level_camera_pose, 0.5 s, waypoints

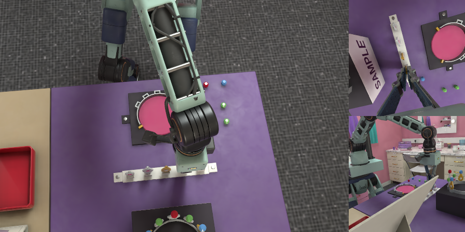R 65 891 235, 1 100 0, -12 0 99, 6. Camera 947, 4 93 38, 100 -4 0
R516723309501600500488500599006

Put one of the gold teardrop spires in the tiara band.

R516716315501600500502500600000
